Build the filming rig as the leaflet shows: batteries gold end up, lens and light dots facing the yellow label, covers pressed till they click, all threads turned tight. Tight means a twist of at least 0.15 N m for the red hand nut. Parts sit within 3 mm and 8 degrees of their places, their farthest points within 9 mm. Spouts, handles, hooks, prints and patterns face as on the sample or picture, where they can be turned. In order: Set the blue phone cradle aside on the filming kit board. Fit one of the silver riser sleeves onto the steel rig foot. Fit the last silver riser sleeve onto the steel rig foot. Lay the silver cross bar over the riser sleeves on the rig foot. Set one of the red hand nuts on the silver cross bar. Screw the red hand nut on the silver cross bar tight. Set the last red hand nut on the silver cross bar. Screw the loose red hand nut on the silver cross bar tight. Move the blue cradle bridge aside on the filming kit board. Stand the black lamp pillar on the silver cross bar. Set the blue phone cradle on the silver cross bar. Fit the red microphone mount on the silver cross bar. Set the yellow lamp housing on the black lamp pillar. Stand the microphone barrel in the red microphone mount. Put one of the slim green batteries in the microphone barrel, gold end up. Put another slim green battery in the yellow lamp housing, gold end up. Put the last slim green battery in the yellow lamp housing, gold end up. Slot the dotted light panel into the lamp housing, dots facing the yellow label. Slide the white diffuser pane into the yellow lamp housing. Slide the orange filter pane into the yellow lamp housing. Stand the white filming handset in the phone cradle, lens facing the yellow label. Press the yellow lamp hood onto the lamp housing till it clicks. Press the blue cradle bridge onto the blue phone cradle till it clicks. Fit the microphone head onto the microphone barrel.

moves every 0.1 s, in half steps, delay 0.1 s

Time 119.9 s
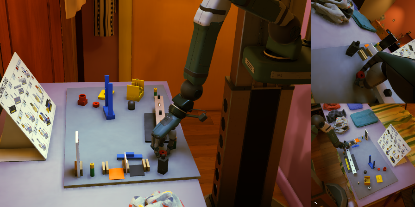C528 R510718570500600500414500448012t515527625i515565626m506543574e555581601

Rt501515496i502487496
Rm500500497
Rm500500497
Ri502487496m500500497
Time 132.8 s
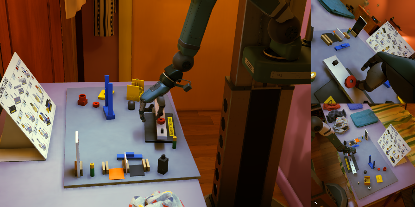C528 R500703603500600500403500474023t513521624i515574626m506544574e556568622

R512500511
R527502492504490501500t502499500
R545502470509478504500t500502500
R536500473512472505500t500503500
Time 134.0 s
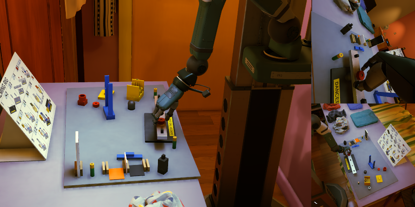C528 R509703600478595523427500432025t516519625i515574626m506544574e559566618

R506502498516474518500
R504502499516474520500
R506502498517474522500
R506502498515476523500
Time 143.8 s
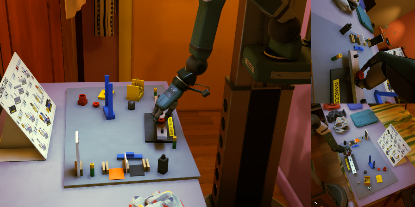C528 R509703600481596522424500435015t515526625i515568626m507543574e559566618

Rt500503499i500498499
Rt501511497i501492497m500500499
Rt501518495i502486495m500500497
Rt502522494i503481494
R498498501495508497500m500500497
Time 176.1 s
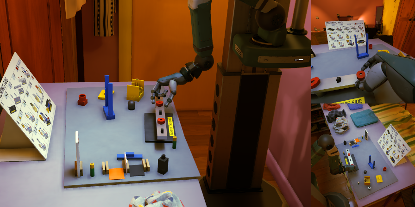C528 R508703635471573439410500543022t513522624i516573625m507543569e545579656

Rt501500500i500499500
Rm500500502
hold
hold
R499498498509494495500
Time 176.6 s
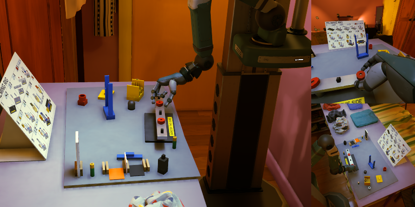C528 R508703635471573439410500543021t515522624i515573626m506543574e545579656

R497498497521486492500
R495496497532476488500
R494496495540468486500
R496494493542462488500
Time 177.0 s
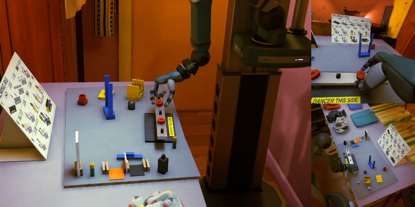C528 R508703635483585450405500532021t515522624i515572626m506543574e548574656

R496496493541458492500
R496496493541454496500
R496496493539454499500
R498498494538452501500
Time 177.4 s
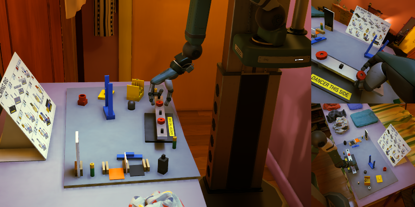C528 R507703635499597476400499500021t515522624i515572626m506543574e554567657

R502498493535452504500
R502498491534452509500
R502500493533450511500
R503502495531450514500
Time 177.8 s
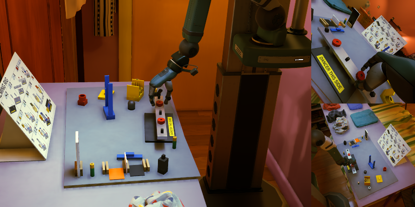C528 R507703634499600501407500464021t515522624i515572626m506543574e556565656

R505502494530452516500
R507500494525458515500
R505500496519468515500
R501500498511482509500
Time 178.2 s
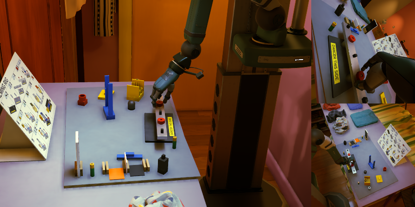C528 R508703634484597519423500436021t515522624i515572626m506543574e557565654

hold
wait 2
Rt501504500i500494499
hold
Rt500504500i500494500
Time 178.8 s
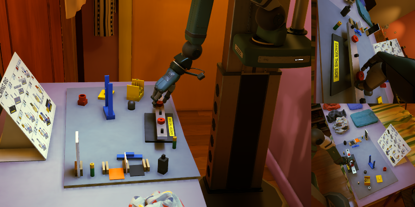C528 R508703634481596521427500432020t515522624i515571626m506543574e557566653

Rt500504500i500496500
Ri500496500
Rt500504500i500495500
Rt500502500i500498500
Rt500509497i501491497m500500498
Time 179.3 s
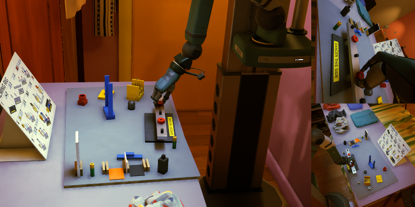C528 R508703634481596521427500432013t515526625i515565626m506543574e557566653

Rt501517495i502484494m500500497
Rt502519494i503482493m500500497
R500500500498504499500t502519495i503482494m500500497
R500500500492512494500m500500497
R499498502486522489500m500500497
R497498503481532487500m500500497
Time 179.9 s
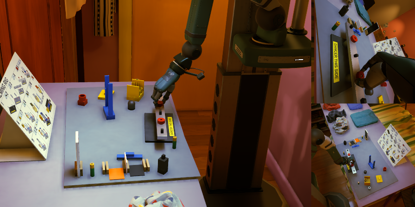C528 R508703634483597520424500435010t515528624i516563625m506543570e556566653

R497498505477538486500
R497498505475542485500m500500497
R498500507473544487500
R498500509472544489500t508519494m500500497
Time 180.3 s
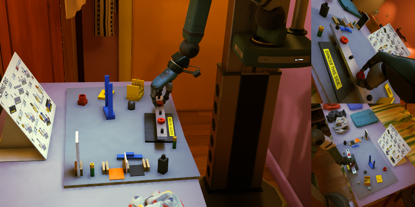C528 R508703634497600506410500457010t510528624i516563625m506544567e556565655

R498500509473542493500
R499500511471542494500t513519494m500501498
R499500511472540496500
R501500510477534499500t516518495m500501499
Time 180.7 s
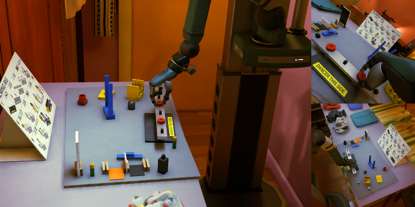C528 R508703634502599485401500487009t506529623i517563625m506544564e555566656

R501500510484522501500
R500500508492512500500t518518495
hold
hold
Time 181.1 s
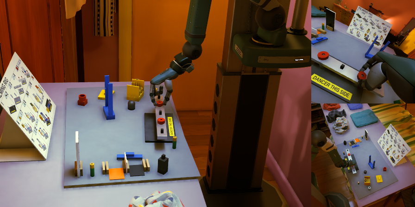C528 R508703634499596472400500504010t507529623i517563625m506545563e554567657

hold
R498500509496508499500
R499500511490514501500
R499500511486518502500
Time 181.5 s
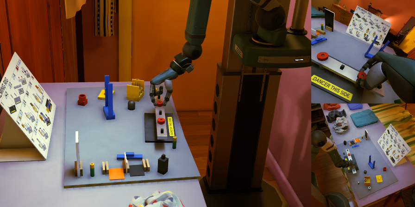C528 R507703634498596471400500506009t513529623i517563625m506545563e554567657

R499502511485518500500
R499500511490514501500
hold
hold
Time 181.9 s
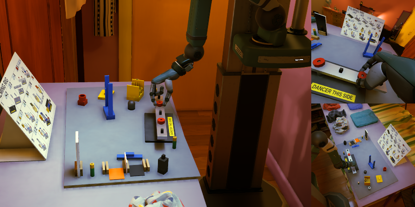C528 R507703634494592462401500516009t512530623i517563625m506545563e553568657

R499500511494508500500
R498502513488516501500
R498502513483520505500
R500502513481520506500
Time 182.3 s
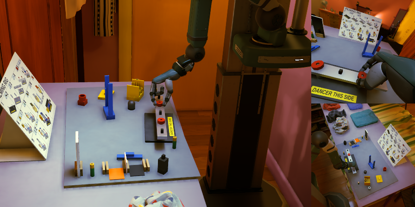C528 R507703634491590458402500521009t512529623i517562625m506545563e552569657

Rt513519494i500484494
R499500511496506501500
hold
hold
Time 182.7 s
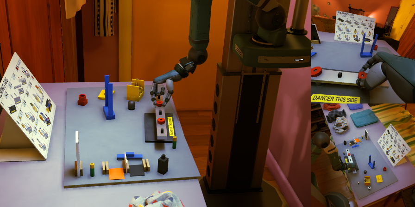C528 R507703634485586451404500529009t512529623i517562625m506545563e550571656

R500500513496506501500
R498502513490512503500
R500502515483516505500
R500502515479518508500
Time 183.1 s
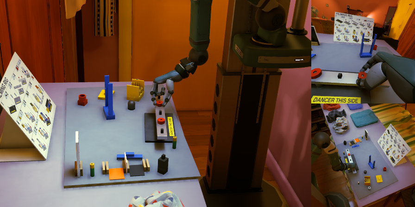C528 R507703634483584449405500532010t512529623i516562625m506545563e549572656

R500504515479518508500
R500502515481516508500i501485495
R500502513
R500502513496504501500
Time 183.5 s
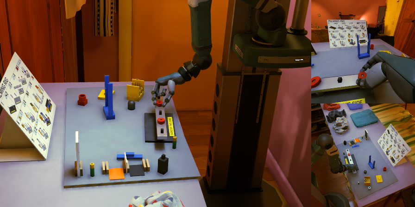C528 R507703634472575440409500542010t512529623i516562625m506545563e545578655

hold
hold
R501500502500500500500
hold
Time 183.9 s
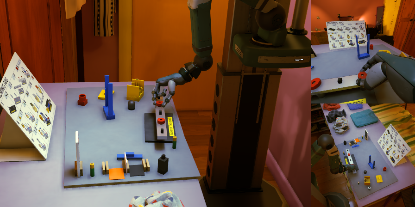C528 R507703634471574439410500543010t512529623i516562625m506545563e545578655

hold
R502500508t497512496i503484494
Rt493511496
Rt492509497
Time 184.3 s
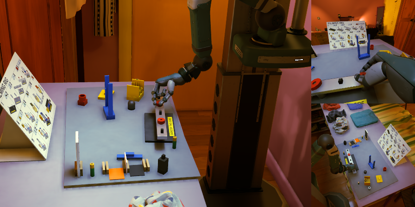C528 R507703634471573438409500542002t523536622i516560625m506545563e545578655

Rt494508498i501488496
R503502510t498503499i500496499
R502502514500502500500t501500500i500501500
R504502513t500498499i500503500
Rt499497500i500505500
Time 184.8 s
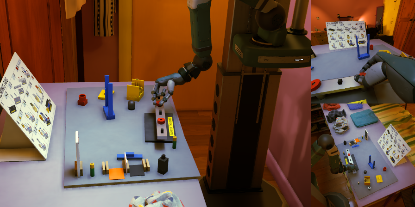C528 R506703634470573438410500543004t524533623i516561625m506545563e545579655

R502500506502500499500t495491501i499510500m500498503
Rt491488501i499511500m500498507
Rt488487501i499507500m500498508
R500500500500500500500t489490500i500502500m500500506
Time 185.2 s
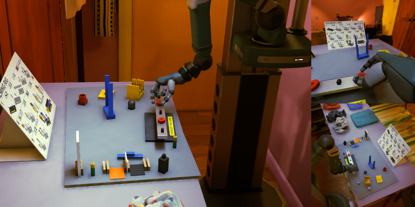C528 R507703636470573439410500544015t522526623i516570625m506543566e545578656

R500500500t496498501m500501505
Rt501502501
hold
Rt502503500
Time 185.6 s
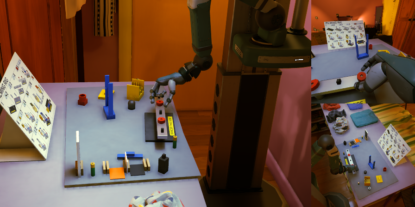C528 R507703636470573439410500544024t513519624i516572625m506543573e545578656

hold
hold
R500488500
R500476500
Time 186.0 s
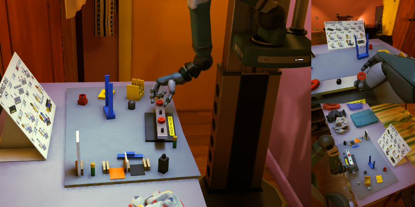C528 R507703636470573439410500544021t515522624i516572625m506543574e545578656

R500470500
R500472500
R500484500
R500494500
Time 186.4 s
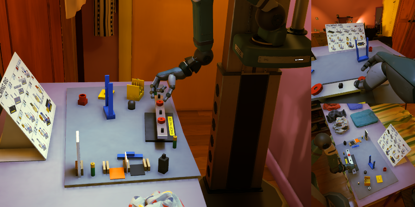C528 R507697636470573439410500544021t515522624i516572625m506543574e548573657

hold
hold
hold
R498484494500498500500t500495500i499504501
R496472487502496499500
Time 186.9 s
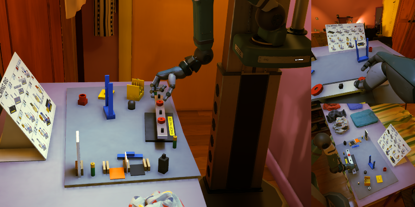C528 R507696636470573439410500544021t515522624i516572625m506543574e549572657

R487476464504490499500t500496500i500504500
R476488438506484498500
R467500416506480498500
R466508406508478498500
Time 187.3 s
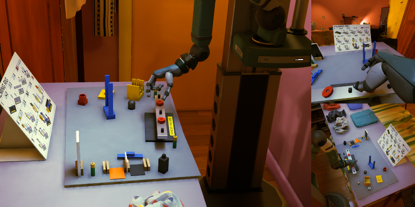C528 R503692626476576439407500536028t515517624i515576625m506543574e554568655

R465510402508478498500
R464510400508478498500
R464510400508480498500
R464510400508480500500
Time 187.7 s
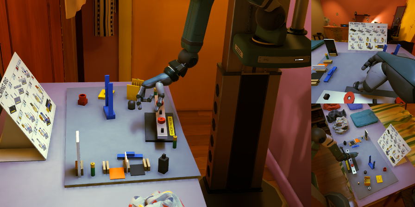C528 R496695605488579440402500520028t515517624i515577625m506543574e554571647

R465510402508480500500
R465510402508482500500
R465510402508482500500
R467512408506484500500
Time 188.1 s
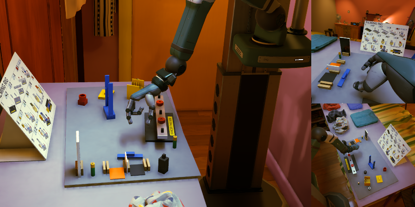C528 R488697584497583444400500506028t515517624i515577625m506543574e554577638

R472522421506488500500
R479532437504490501500
R486542460502494499500
R491544478502496499500
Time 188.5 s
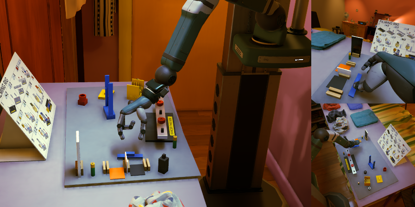C528 R483703568502585448400500497028t515517624i515577625m506543574e552586631

R495536491
R498524499
R500514500
hold
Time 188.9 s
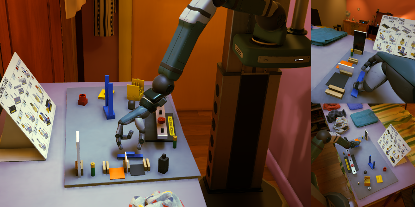C528 R482710566503586449400500495028t515517624i515577625m506543574e550594628

hold
hold
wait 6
R501512502
R502524501
